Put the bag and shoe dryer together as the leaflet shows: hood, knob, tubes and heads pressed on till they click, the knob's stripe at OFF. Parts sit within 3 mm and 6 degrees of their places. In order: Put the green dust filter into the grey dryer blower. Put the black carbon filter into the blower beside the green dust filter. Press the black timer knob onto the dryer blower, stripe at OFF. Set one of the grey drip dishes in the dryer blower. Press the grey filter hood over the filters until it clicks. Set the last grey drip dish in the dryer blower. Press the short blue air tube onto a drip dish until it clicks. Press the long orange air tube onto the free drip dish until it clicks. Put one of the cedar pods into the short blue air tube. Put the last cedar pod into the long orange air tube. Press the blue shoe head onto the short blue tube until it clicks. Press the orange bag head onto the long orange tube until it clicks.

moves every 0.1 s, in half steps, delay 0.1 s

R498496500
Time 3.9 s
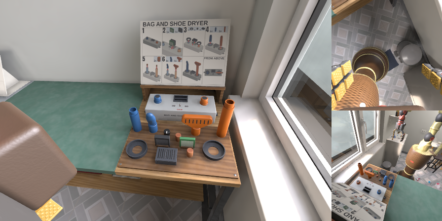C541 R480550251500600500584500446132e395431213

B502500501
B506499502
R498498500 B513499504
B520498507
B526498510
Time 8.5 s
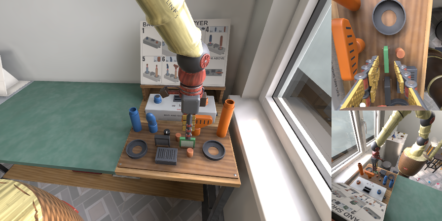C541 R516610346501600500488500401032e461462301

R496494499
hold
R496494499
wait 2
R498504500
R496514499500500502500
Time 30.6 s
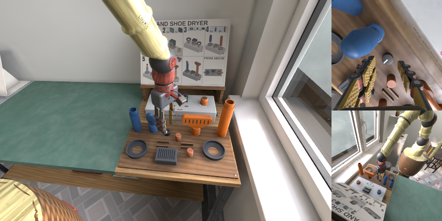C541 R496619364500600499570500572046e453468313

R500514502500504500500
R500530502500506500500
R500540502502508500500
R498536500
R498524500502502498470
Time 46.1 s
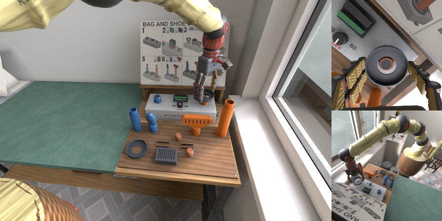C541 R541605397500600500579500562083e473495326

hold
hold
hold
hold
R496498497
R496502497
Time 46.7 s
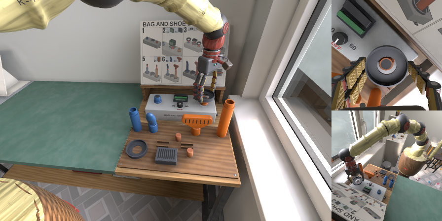C541 R541605397500600500579500562083e473495326

R496506497
R496504497
R496504497
R496506497
R496508497
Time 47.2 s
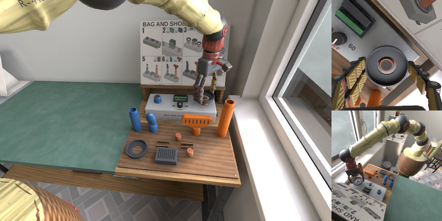C541 R541607397500600500579500562083e473496326

R496508499
R496506499
R496508499
R498508498
R498508498
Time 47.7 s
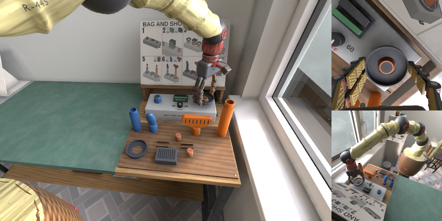C541 R541610397500600500579500562083e474498327

R498506498
R496506497
R496508499
R496508499
R496506499
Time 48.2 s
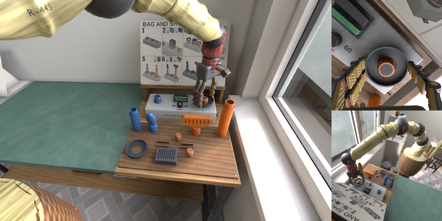C541 R541613397500600500579500562083e474499327

R496502497
R496500497
hold
hold
R498498498500500500513
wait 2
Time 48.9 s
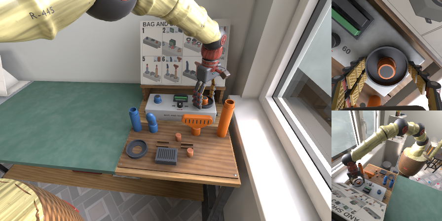C541 R541615397500600500579500562083e474500327

hold
hold
R496498499
hold
hold
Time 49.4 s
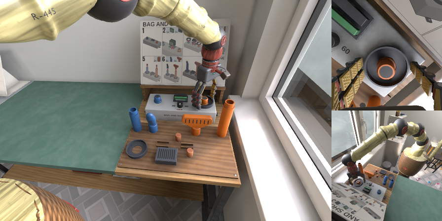C541 R541615397500600500579500562096e475501327

R496488497
R496478497
R492460490500502500500
R484440478500506500500
R470434457500514500500
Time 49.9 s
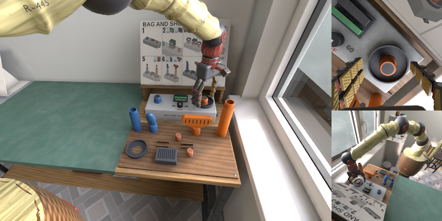C541 R540611396500600500579500561096e474498326

R453442436500522500500
R441462417500528500500
R436476410500530500500
R434488408498532502500
R434494408498532502500
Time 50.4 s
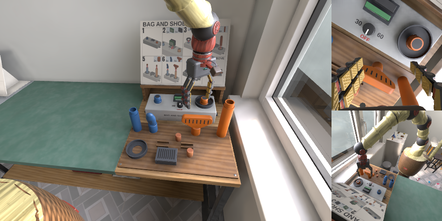C541 R527600378501600501590499543096e465475315

R434498410498532502500
R434500408498532502500
R436510410498532502500
R439528415498530502500
R442546419498528502500
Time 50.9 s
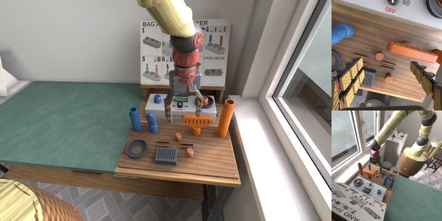C541 R511602355501600501599499515096e456461303

R446554422498526500500
R448552425500524500500
R452546432500524500500
R462534446500518500500
R474524464498512500500
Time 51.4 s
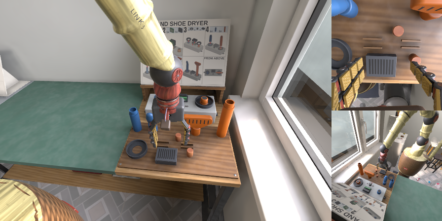C541 R499615337501600500600499493096e454459297

R485512481500506500500
hold
hold
R498496498
hold
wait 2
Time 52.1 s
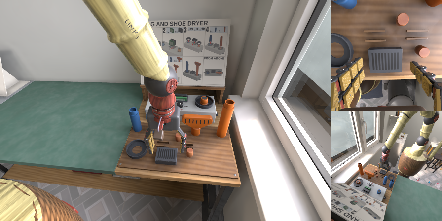C541 R496618334501600500599499489096e454460296

R498504500498502500500
R496514499
R496530499
R496540499500500502500
R496538497
R500524500500500500470
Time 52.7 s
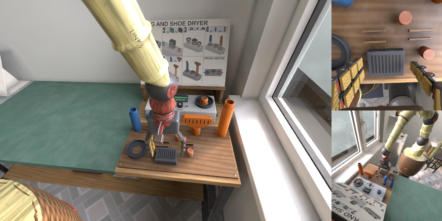C541 R496624334500600499599500488096e456464299

R498510498
R498502498
R496500497
R498498500
hold
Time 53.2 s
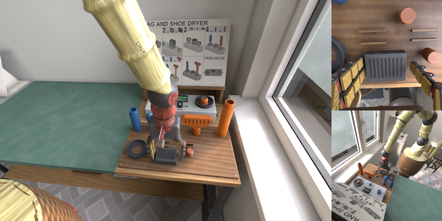C541 R496628334500600499599500488092e458466300

hold
hold
hold
hold
R498486498
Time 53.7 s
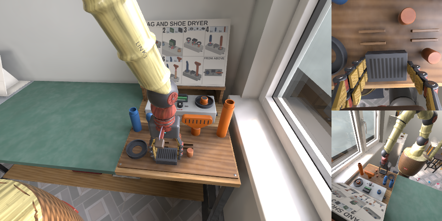C541 R496628334500600499599500488078e458466301

R498470500
R500442510
R504422523
R511412547
R513414568
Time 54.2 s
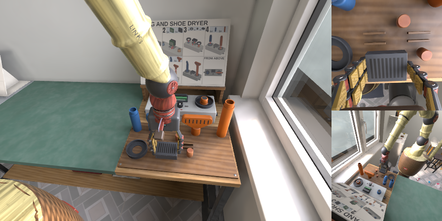C541 R496618336501600499599499488077e454460298

R519416581
R518422583
R522438588502500500500
R522458596
R524480605
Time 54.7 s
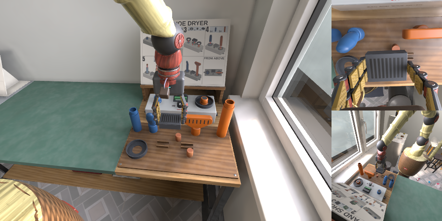C541 R501599355500600499599500488077e449456301

R526494609
R526506609
R524514609
R524520607
R524522605
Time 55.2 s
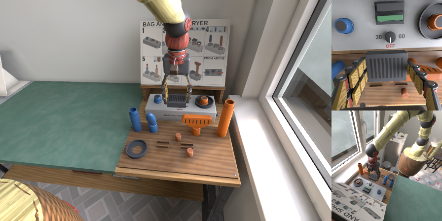C541 R508598383500600498599500488077e454468316

R522522598
R518520585
R514518556
R507516526
R501510506
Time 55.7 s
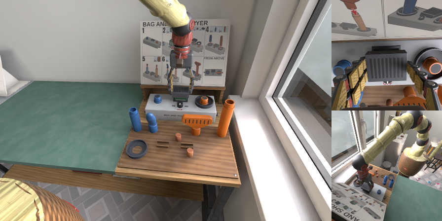C541 R513605406500600498599500488077e459486330

hold
hold
hold
hold
hold
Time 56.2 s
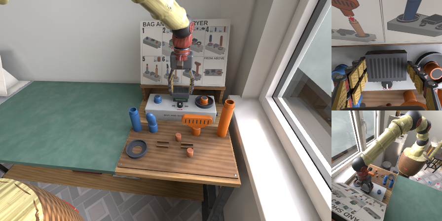C541 R514606407500600499599500488077e459487331

hold
R499494496
hold
hold
hold
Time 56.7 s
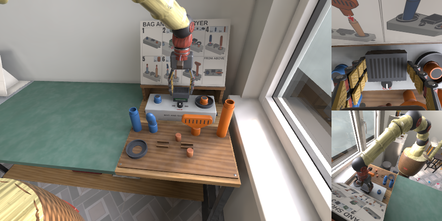C541 R514606407500600499599500488077e459487331

hold
R498498498
R496500497
R496504497
R498506500498500502500
R500506500
R500508500497500504500
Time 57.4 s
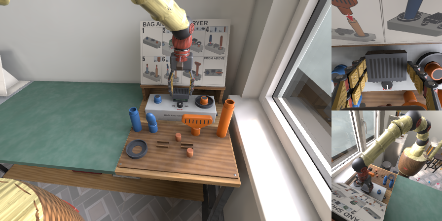C541 R514607407500600499599500488077e460488331

R500506500497500504500
R500508498
R500506498498500502500
R498508498
R498506498
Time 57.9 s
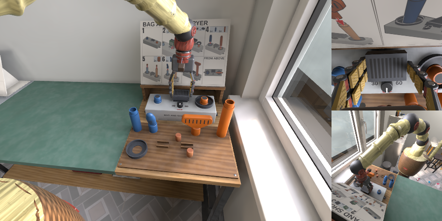C541 R514610407497600496599502488077e461492333

R496502497
hold
R495500495
R495502495
R495502495502500498500
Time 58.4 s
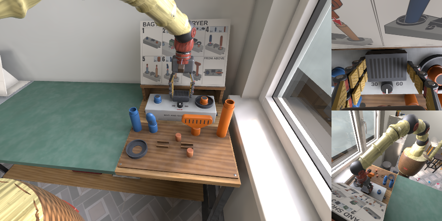C541 R514611407497600496599502488077e461493333

R495506495505500497500
R497510495505500495500
R497514495
R497518495
R497522495
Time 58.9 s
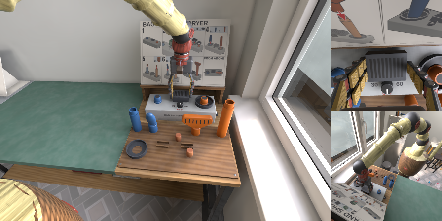C541 R514611407500600499599500488078e460491332

R497526495
R500498498
R498498498
hold
R497498495
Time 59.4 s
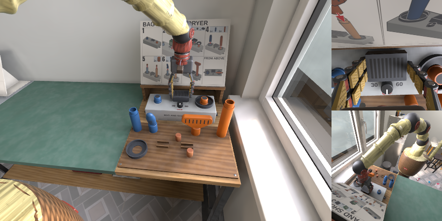C541 R514611407500600499599500488077e460491332

hold
hold
R497494495
R497492495
R498490498
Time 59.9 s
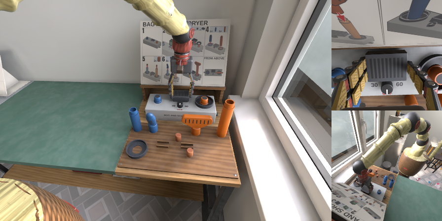C541 R514611407500600499599500488077e460490332

hold
hold
hold
R498490498
R498484498
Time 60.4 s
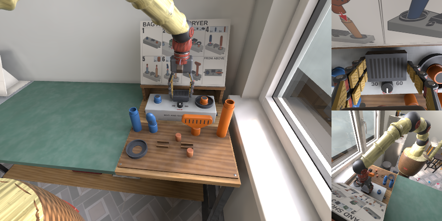C541 R514610407500600499599500488077e460489332

R498480498
R498482498
hold
hold
hold
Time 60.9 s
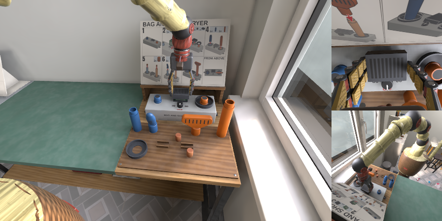C541 R514607407500600499599500488077e459488331

hold
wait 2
R496496497
R496498497
R498502500498500502500
R500506500497500504500
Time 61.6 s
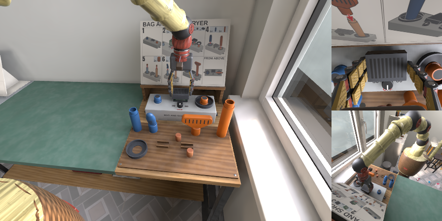C541 R513608407500600499599500488077e459488331

R502510500495500505500
R502510500
R500510498
R498504498
R495500495
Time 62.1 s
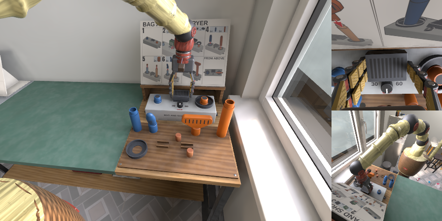C541 R514611407497600496599502488077e461492333

hold
R495498495
hold
R496500497502500498500
R496502497505500497500
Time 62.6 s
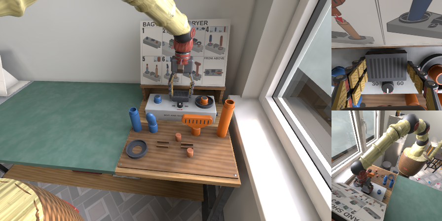C541 R513611407498600496599502488077e461492333

R498504498505500495500
R498504498505500497500
R498508498
R498512498
R498516498
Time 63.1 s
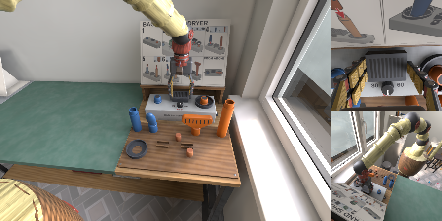C541 R513612407500600499599500488077e460490332

R496518497
R497522495
R497526495500500500500
R500498500
R500496500
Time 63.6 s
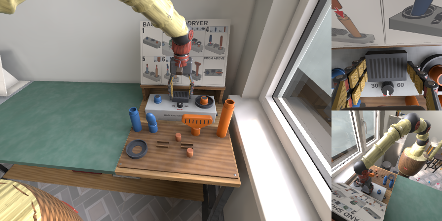C541 R513612407500600499599500488078e460491333

hold
hold
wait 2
R498492500
R498490500
hold
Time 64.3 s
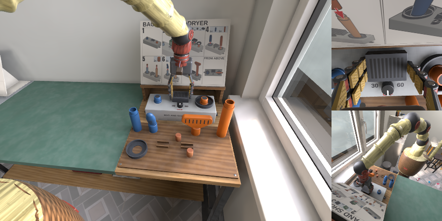C541 R513612407500600499599500488077e460490332

hold
R496496497
hold
hold
hold
R498496498
hold
hold
hold
R496496497500500500511
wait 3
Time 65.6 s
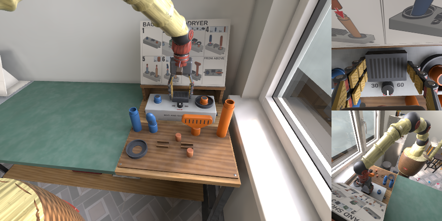C541 R513612407500600499599500488077e460490332

hold
R498496498
hold
hold
R498494498
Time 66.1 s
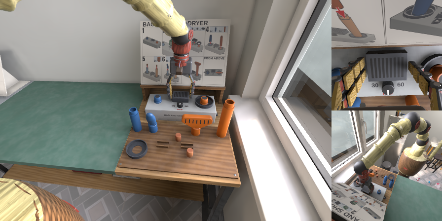C541 R513612407500600499599500488089e460490332

R498478500
R495462495500500500516
R482448476
R465444450
R447450426
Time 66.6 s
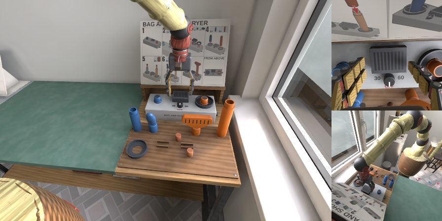C541 R511605404500600499599500488089e458485330

R435460414
R429470407500500500500
R430470409
R431472407
R431474407
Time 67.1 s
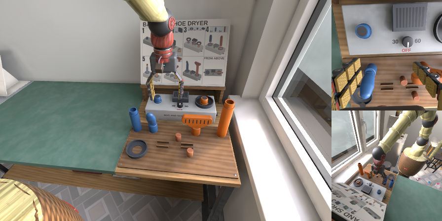C541 R495597383501600501599499488105e447464315

R431486405
R433504407
R437532414
R442554423500500502500
R448574431
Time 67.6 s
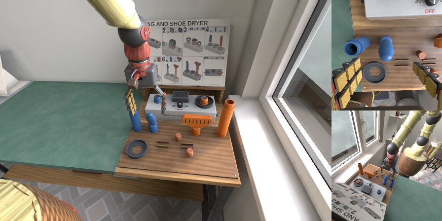C541 R478599360501600500599499488105e437452302

R453582436
R459580441
R463568450
R473548462
R483530474
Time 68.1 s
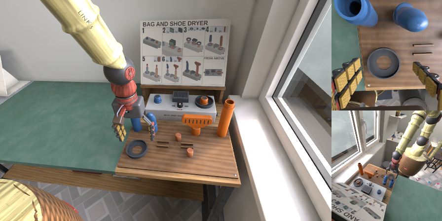C541 R467618346501600500599500488105e438457303

hold
R497502495
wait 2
R500498498
R500504498
R500514498
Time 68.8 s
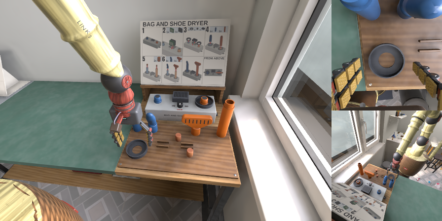C541 R465621344500600500599500488105e438458304

R500528498
R500536498
R498530498
R498520498500500498474
R500510498
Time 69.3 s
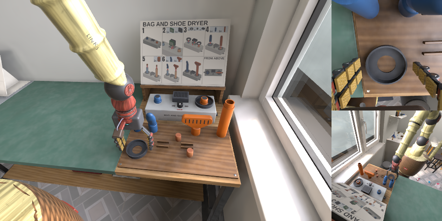C541 R465628344500600500599500488105e441463308

R499506496
R500500498500500500500
hold
hold
hold
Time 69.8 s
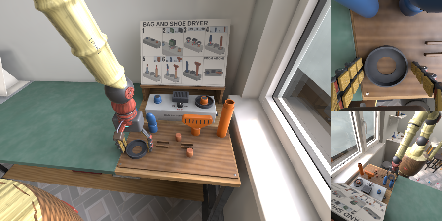C541 R465630344501600500599499488095e441465309

hold
hold
hold
R500484498500500500494
R500466498
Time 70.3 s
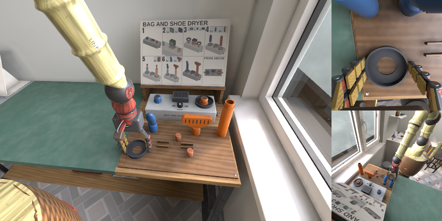C541 R465630344501600500599499488084e441465309

R501438504
R502414511500502500500
R507396526500504500500
R512390535500506502500
R514388543498506502500
